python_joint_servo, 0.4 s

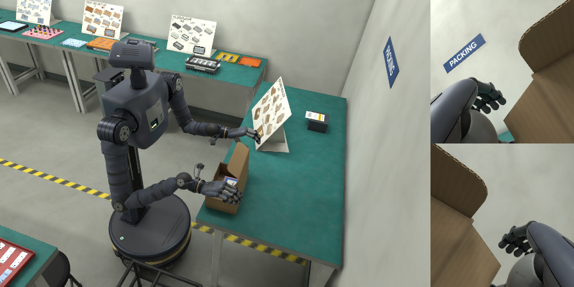R joints 7 18 -15 121 -17 -38 38, 594 -184 983, 80 8 -60, 60 -5 80, 58, tips 15 11 124, 21 83 125, 4 83 125, -13 84 121, -28 85 109. L joints 5 17 -25 127 -41 -54 53, 558 177 982, 80 8 -60, -58 -16 -80, 57, tips 15 -11 125, 21 -83 125, 4 -83 125, -13 -83 121, -27 -86 109. Torso joints 680. Base. Camera 800 -969 1956, -28 71 -65, 92 40 5
right.servo_j([0.115, 0.308, -0.257, 2.121, -0.305, -0.671, 0.658])
right.gripper.move(0.058)
right.move_thumb(0.015, 0.011, 0.124)
right.move_index(0.021, 0.083, 0.125)
right.move_middle(0.004, 0.083, 0.125)
right.move_ring(-0.013, 0.084, 0.121)
right.move_little(-0.028, 0.085, 0.109)
left.servo_j([0.086, 0.298, -0.437, 2.214, -0.724, -0.937, 0.931])
left.gripper.move(0.057)
left.move_thumb(0.015, -0.011, 0.125)
left.move_index(0.021, -0.083, 0.125)
left.move_middle(0.004, -0.083, 0.125)
left.move_ring(-0.013, -0.083, 0.121)
left.move_little(-0.027, -0.086, 0.109)
torso.move(0.680)
base.move(0.000, 0.000, 0.000)

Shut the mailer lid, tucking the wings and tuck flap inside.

right.servo_j([0.052, 0.227, -0.301, 2.186, -0.401, -0.694, 0.639])
right.move_thumb(0.015, 0.010, 0.124)
right.move_index(0.021, 0.084, 0.125)
left.servo_j([0.041, 0.209, -0.514, 2.235, -0.862, -0.963, 0.924])
left.gripper.move(0.058)
left.move_thumb(0.015, -0.010, 0.125)
left.move_middle(0.004, -0.082, 0.125)
